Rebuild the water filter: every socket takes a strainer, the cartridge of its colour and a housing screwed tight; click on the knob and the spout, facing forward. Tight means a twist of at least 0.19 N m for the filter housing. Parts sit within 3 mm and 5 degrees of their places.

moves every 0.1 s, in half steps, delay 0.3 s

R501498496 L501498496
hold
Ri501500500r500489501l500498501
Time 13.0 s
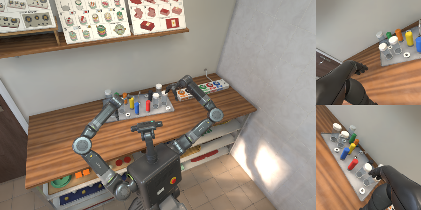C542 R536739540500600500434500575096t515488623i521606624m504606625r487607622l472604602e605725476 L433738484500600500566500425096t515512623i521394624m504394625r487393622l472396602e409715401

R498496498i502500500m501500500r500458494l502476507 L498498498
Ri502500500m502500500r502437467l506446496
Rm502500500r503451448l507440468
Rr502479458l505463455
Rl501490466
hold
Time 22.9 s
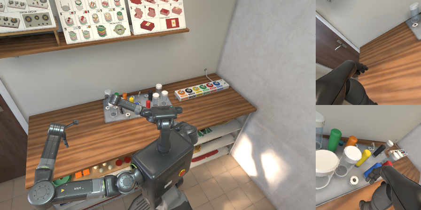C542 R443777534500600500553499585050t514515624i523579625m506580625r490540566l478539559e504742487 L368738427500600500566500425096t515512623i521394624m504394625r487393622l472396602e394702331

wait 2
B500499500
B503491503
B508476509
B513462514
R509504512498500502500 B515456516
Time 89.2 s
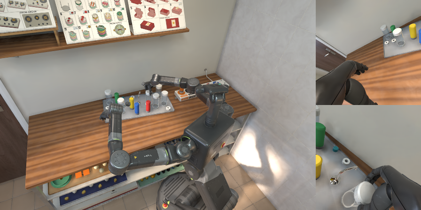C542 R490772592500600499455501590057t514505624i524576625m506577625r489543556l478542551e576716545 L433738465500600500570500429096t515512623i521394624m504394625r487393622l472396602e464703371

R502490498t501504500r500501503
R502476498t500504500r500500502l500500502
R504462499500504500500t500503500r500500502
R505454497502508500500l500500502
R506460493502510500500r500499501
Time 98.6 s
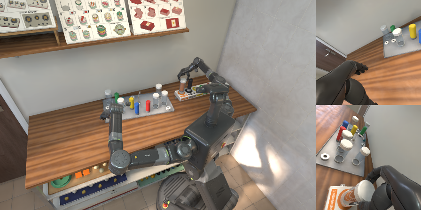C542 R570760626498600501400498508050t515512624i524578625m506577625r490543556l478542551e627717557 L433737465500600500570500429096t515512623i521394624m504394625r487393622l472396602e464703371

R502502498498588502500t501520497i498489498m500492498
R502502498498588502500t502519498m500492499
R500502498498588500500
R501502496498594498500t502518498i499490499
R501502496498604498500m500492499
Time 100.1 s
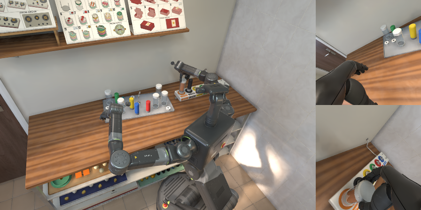C542 R571760626500600500581500559051t514512624i524578625m506578625r490543556l478542551e609712557 L433738465500600500570500429096t515512623i521394624m504394625r487393622l472396602e464703371

R500502498
R500502498500500502500
hold
hold
R498502498500496500500t501515498i499491499m500494498
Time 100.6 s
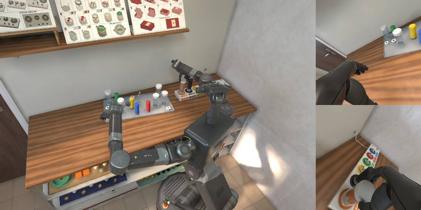C542 R571760626501600500591499542051t516512624i524578625m506577625r490543556l478542551e600712555 L433737465500600500570500429096t515512623i521394624m504394625r487393622l472396602e464703371

R498502498500494500500t500506500i499496500m500497500
R500502498500492502500t500499500i500501500m500500501
R500502498500492502500i500501500m500501500
R500502498500492502500t500498500i500501500m500501500
R500500498500488500500t500498500i500502500m500502500
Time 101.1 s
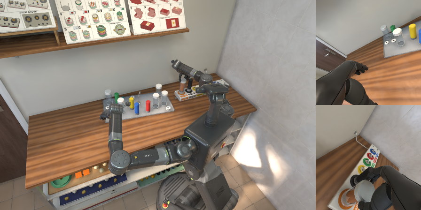C542 R571760626501600500590499544052t516512624i524579626m506578625r490543556l478542551e601712555 L433738465500600500570500429096t515512623i521394624m504394625r487393622l472396602e464703371

R500498500500466500500t500496500i500505500m500505500e544486506
R500498500500440500500t499498500i500505500m501507499r500498504l500500503
R502496498500412502500i500503500m501505499r500499504l500499504
R504498499500392502500m500501500r500500505l501497506
R504496499500382502500t500501500r500499505l500498503
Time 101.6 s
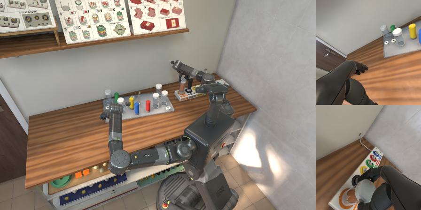C542 R571761626500600500584499555059t516508624i524583626m506582626r490543556l478542551e606712556 L433738465500600500570500429096t515512623i521394624m504394625r487393622l472396602e464703371

R500496500500380500500r500499505
R500496500500384500500r500499503l500500502e586508484
R498496500500390502500r500500502
R500494500502400502500
R500494500502406502500l501500501
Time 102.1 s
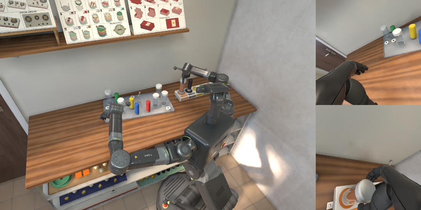C542 R571761626500600500520500598063t515508624i524585626m506586625r490541563l478540557e634712556 L433737465500600500570500429096t515512623i521394624m504394625r487393622l472396602e464703371

R502494500502410502500
R502496500500412502500
R500496500500412502500l500499501
R498498498500414500500
R498498498500420500500
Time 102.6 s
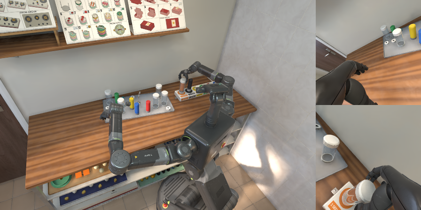C542 R571760626501600500431501573063t515508624i524585626m506585626r490540566l479540559e643715554 L433737465500600500570500429096t515512623i521394624m504394625r487393622l472396602e464703371

R498496498500432500500
R501496496500458500500
R501496496502484500500
hold
hold
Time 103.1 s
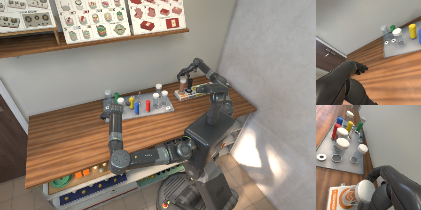C542 R570760626500600499402500517063t515508624i524585626m506585626r490540566l479539560e627718557 L433737465500600500570500429096t515512623i521394624m504394625r487393622l472396602e464703371

hold
hold
hold
R500498498
R500498498
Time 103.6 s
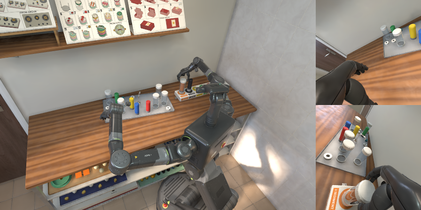C542 R570760626500600500400500505063t515508624i524585626m506585626r490540566l479539560e624717557 L433737465500600500570500429096t515512623i521394624m504394625r487393622l472396602e464703371

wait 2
R500498498t500501500m500499500
Rt500505500i500496500m500495500
hold
Rt500505500i500496500m500495500
Rt500499500i500495500m500495500
Ri500495500m500495500
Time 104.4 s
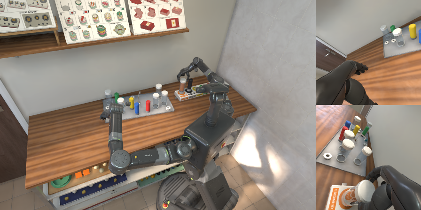C542 R570760626500600500400500505058t515510624i524583626m506583626r490540566l479539560e624718558 L433737465500600500570500429096t515512623i521394624m504394625r487393622l472396602e464703371

Rt499500500i500500499m500499500
Rt500509500i500499500m500498499r500500499l500500499
Rt501516499i499496500m500496499r500500497l501500497
Rt501518498i499493499m500493498
Rt501516498i499492499r500500497l501501497
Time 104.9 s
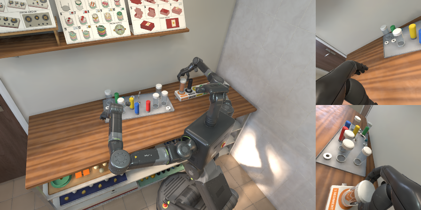C542 R570760626500600500400500505055t515510624i524579625m506578626r490540566l479539560e624718558 L433738465500600500570500429096t515512623i521394624m504394625r487393622l472396602e464703371

R500498498500520500500t501517498i499491499m500491498r500500497l501501497e535492498
R500498498500546500500r500500497
R502498498500570500500r500500497l500500498
R502498498500580502500r500500497l500500498
R500498498500586502500
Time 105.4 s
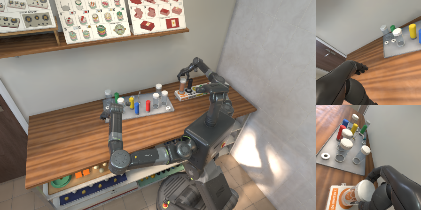C542 R570760626501600500400501509051t515512625i524579625m506578625r490540562l479540556e626717557 L433738465500600500570500429096t515512623i521394624m504394625r487393622l472396602e464703371

R500498498500590500500r499501498l500501498
R500498498500592500500
R500498498500592500500
R500498498500600500500r500501499l500501499
R500498498500608500500
